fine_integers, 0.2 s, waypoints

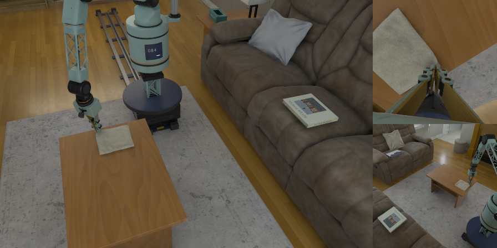R 555 -489 488, -11 11 -99, -71 -71 0, 1. Base. Camera 1946 -478 1688, -69 28 -67, 36 93 1
55492,-48931,48844,-28411,11740,2195,100,0,0,0

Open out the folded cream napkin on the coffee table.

55493,-48931,49644,-28407,11732,2237,208,9,-2,-1
